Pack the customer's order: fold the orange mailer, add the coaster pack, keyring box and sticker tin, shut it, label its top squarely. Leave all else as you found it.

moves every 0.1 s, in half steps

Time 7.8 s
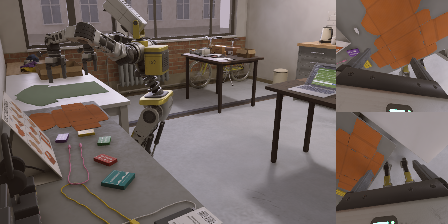C518 R367587736500600500525500597110e404537801 L348580643500600500525500597110e402515601

B500500578
B500500580
B500500582
B500500582
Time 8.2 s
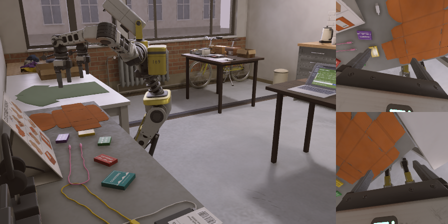C518 R363587711500600500500500600110e383537783 L367580617500600500500500600110e429515589

B500500580
B500500577
B500500574
B500500570
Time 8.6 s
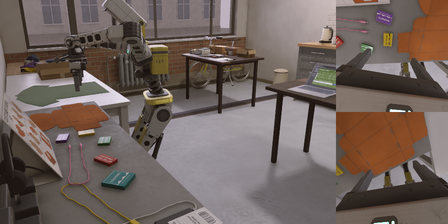C518 R365587688500600500477500597110e367537762 L390580597500600500477500597110e458515584

B500500564
B500500558
B500500551
B500500544
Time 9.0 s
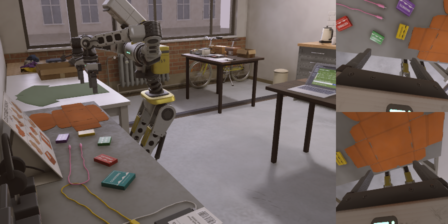C518 R370587671500600500461500592110e359537744 L410580586500600500461500592110e480515585

L499500502 B500500536
B500500527
R501500503 B500500517
L497500501 B500500508
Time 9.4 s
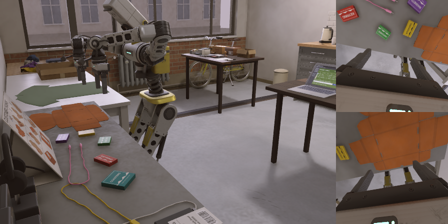C518 R373587665500600500455500589110e356537735 L419580582500600500455500589110e490515587

R499500502
hold
hold
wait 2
L501500498
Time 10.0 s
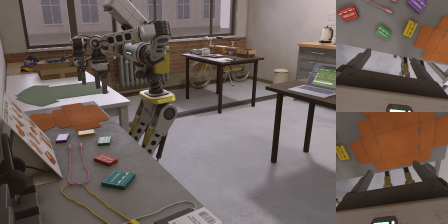C518 R373587665500600500455500589110e356537735 L419580582500600500455500589110e490515587

L506500495500496500500
L513500492499494502500
L520502489499492502500
L525504485500490500500e523508501
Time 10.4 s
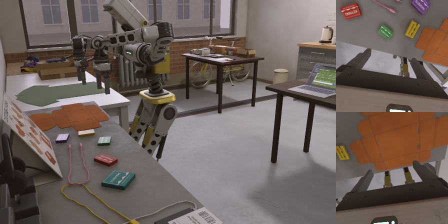C518 R373587665500600500455500589110e356537735 L422580580499600500450500587110e493517587

L527506485500488500500e527508504
L530506484501486503500e532514503
L535510485501484503500e538522502
L535514488502482501500e537528499
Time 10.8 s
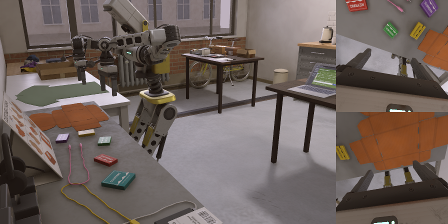C518 R373587665500600500455500589110e356537735 L429582577498600500441499580110e500520588

L532520493503484502500e537534499
L528524498505484503500e534538499
L525526503505486503500e530544499
L519530508506488502500e525550495
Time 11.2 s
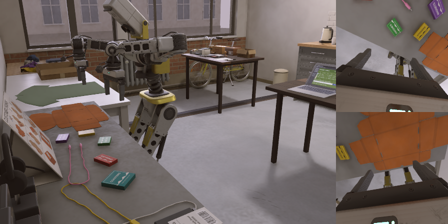C518 R373587665500600500455500589110e356537735 L435587577495600503432494573110e508529587

L511532515506490502500e519554494
L502534521508492503500e512554493
L494532527508494503500e501556491
L486530531506498502500e493556488
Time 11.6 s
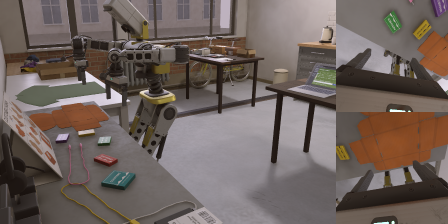C518 R373587665500600500455500589110e356537735 L435594582492599508428489569110e511541586

L476528535505500503500e485550487
L470524540502504504500e477548487
Re502500501 L466520542501506503500e470546487
L463514543501508503500e462538484
